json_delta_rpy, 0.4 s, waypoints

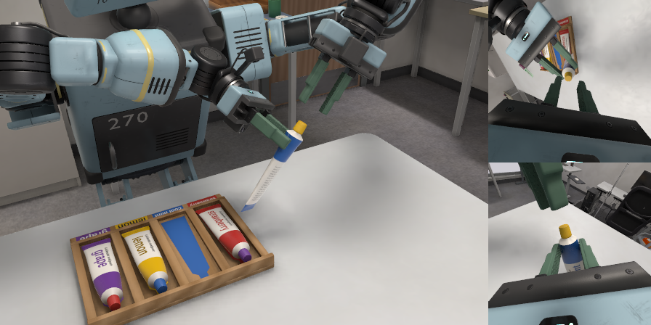R 517 141 179, 83 37 -42, 54 -71 45, 36. L 521 194 241, 0 -58 -81, 39 75 -54, 31. Base. Camera 1117 -204 553, -78 35 -51, 43 90 -5

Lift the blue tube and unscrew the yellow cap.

{"right": {"position": {"x": -3.7, "y": 7.2, "z": 1.7}, "rotation": {"roll": -0.3, "pitch": -2.7, "yaw": 1.7}, "grip": 0.27}, "left": {"position": {"x": -0.2, "y": -4.5, "z": -5.8}, "rotation": {"roll": 0.0, "pitch": -0.1, "yaw": 0.0}}}
